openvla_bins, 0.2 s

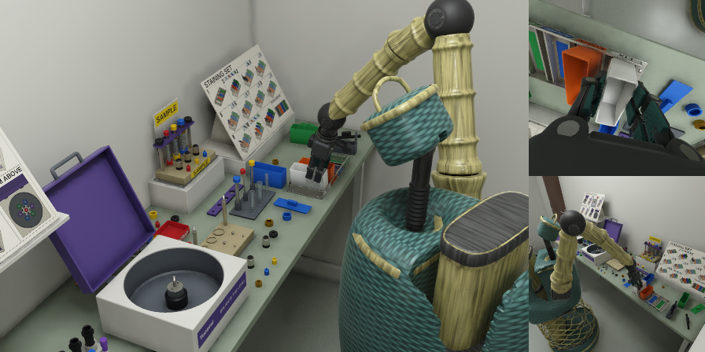R 171 -16 2036, -14 71 69, -43 59 -69, 42. Base. Camera 1922, -2 -86 -52

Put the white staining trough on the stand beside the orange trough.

129 130 130 126 126 131 83 128 128 128
